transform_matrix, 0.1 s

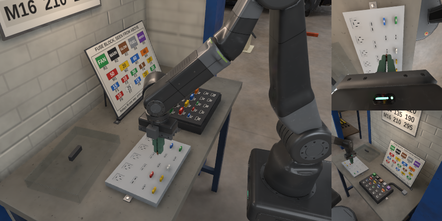R 471 51 72, 0 1 -100, -98 18 0, 4. Base. Camera 279 631 653, 23 -79 -58, -96 -27 -1
matrix: -0.182 -0.983 0.000 0.471 -0.983 0.182 0.008 0.051 -0.008 0.001 -1.000 0.072; gripper: 0.004
base: 0.000 0.000 0.000

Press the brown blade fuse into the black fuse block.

matrix: -0.182 -0.983 0.003 0.461 -0.983 0.182 -0.001 -0.003 0.001 -0.003 -1.000 0.072; gripper: 0.000
